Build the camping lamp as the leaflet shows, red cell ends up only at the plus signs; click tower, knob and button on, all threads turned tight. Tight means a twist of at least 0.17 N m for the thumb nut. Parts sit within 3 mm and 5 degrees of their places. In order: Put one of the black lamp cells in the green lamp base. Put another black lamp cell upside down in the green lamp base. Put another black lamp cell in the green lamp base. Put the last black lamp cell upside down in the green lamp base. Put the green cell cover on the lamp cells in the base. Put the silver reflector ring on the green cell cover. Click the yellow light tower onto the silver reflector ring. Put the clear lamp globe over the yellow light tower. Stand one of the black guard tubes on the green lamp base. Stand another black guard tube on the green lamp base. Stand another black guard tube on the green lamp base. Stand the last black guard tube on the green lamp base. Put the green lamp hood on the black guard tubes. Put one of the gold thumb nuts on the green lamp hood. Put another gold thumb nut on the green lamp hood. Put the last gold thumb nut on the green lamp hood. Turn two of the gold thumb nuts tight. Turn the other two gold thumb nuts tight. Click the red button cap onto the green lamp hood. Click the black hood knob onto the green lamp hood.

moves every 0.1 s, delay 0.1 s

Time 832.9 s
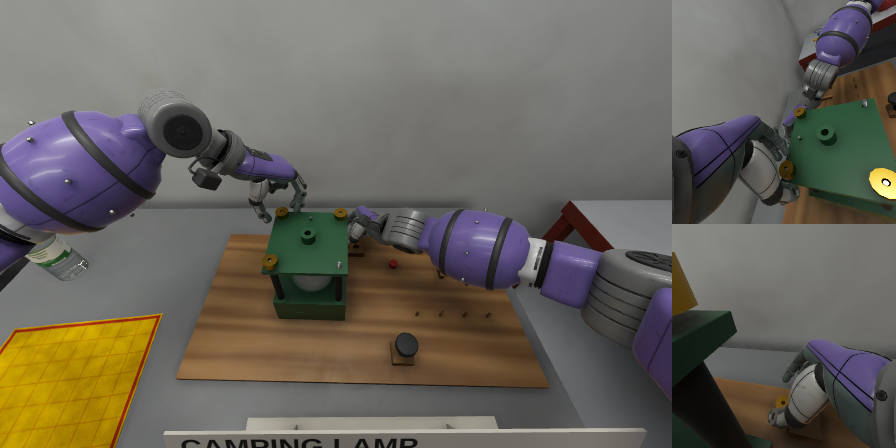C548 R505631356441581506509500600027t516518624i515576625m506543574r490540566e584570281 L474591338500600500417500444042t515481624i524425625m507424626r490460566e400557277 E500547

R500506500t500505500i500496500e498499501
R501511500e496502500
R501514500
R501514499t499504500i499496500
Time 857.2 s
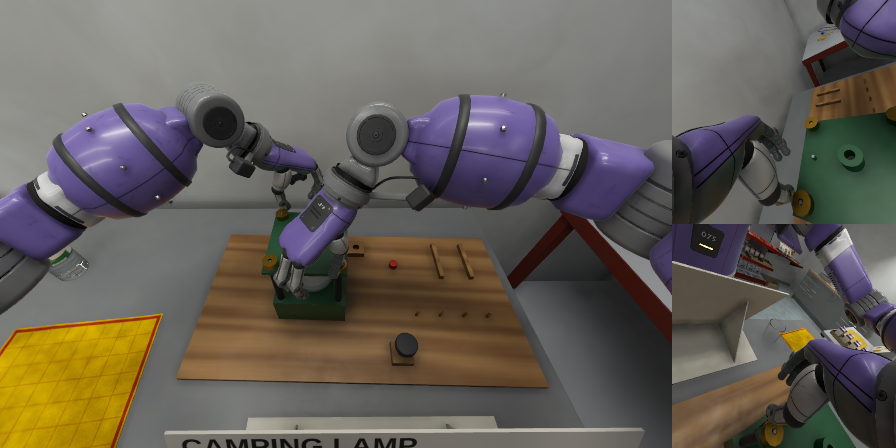C548 R492592303499600500417499444038t516522624i524575626m506575625r490540566e578545293 L484591344500600500417500444038t511477623i524425625m507424626r490460566e409559283 E500547

R495500514t497498500 L499501486t507503501
R502500519t500497500 L494501487t505506501
R511500519t501497500 L489501491t503508501
R519500513e511497496 L487500495t500507501e488496492
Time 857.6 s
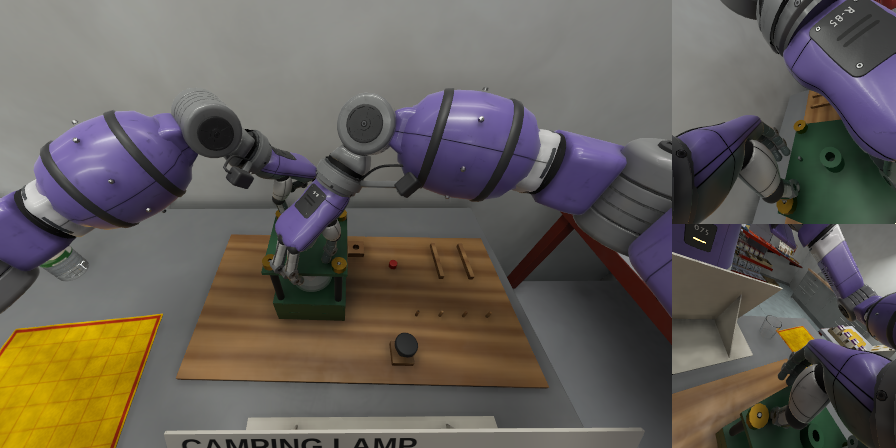C548 R493592310499600500417499444041t514519624i524575626m506575625r490540566e576546294 L482592339500600500418500443039t521478624i524425625m507424626r490460566e406559281 E500547

R525500503e518497493 L486500496t498507501
R525500495e521498491 L486500496t496505500
R517500494 L486500498t496501500
L487500501t497498500
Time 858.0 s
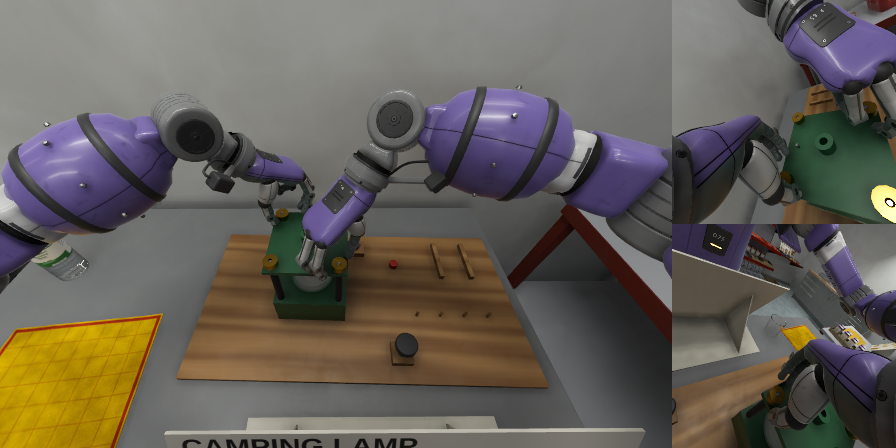C548 R501591309499600500417499444041t515519624i524575626m506575625r490540566e584545291 L476591338500600500418500443045t516484625i524425625m507424626r490460566e401558277 E500547

L492500502
hold
hold
hold
hold
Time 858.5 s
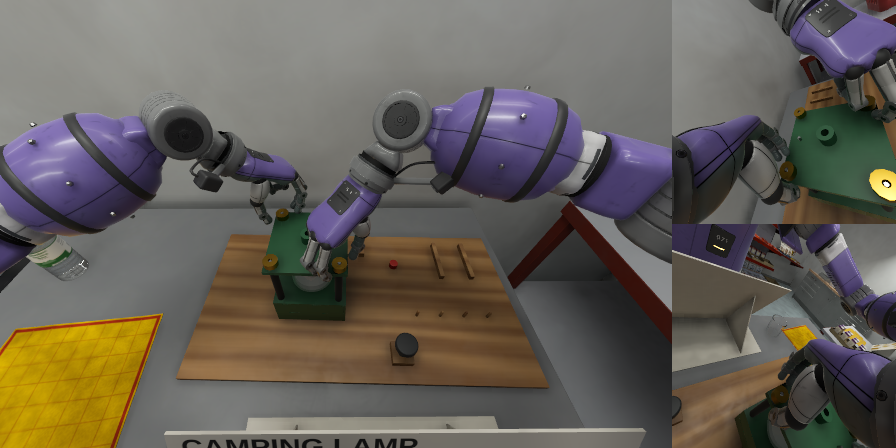C548 R501591309499600500417499444041t515519624i524575626m506575625r490540566e584545290 L475592338500600500418500443043t515482625i524425625m507424626r490460566e400558277 E500547

L506500499
L511500498
L509500503
L503500510
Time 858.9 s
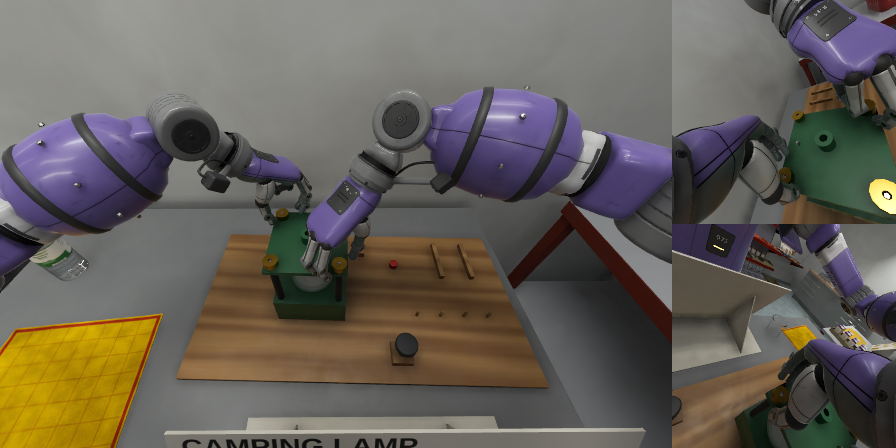C548 R501591309499600500417499444041t515519624i524575626m506575625r490540566e584545291 L478592339500600500418500443043t515482625i524425625m507424626r490460566e402558278 E500547

L498500513
L498500514t499498499
L502499514
L507499513t498494499
